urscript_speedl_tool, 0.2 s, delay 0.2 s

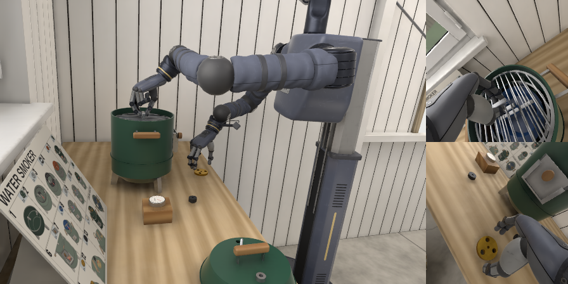R -6 461 1171, -1 100 -1, -71 -1 -71, 72, tips 15 3 124, 24 90 125, 7 90 126, -10 40 66, -21 39 59. L -216 240 1043, -4 100 -1, 94 4 33, 7, tips 15 -36 124, 24 -57 125, 7 -58 125, -10 -43 56, -22 -42 51. Base. Camera 1251, 3 30 95, 100 -8 0

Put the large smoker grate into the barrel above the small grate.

speedl(in_tool([0.000, 0.000, 0.000, 0.00, 0.00, 0.00]), a=5) # right
rq_move(63) # right
set_thumb([0.000, 0.000, 0.000]) # right
set_index([0.000, 0.000, 0.000]) # right
set_middle([0.000, 0.000, 0.000]) # right
set_ring([0.000, 0.000, 0.000]) # right
set_little([0.000, 0.000, 0.000]) # right
speedl(in_tool([0.001, -0.001, -0.006, 0.00, 0.00, 0.00]), a=5) # left
rq_move(238) # left
set_thumb([-0.005, 0.066, 0.020]) # left
set_index([0.006, -0.040, 0.011]) # left
set_middle([0.007, -0.041, 0.019]) # left
set_ring([0.000, 0.000, 0.000]) # left
set_little([0.000, 0.000, 0.000]) # left
set_base([0.000, 0.000, 0.00])
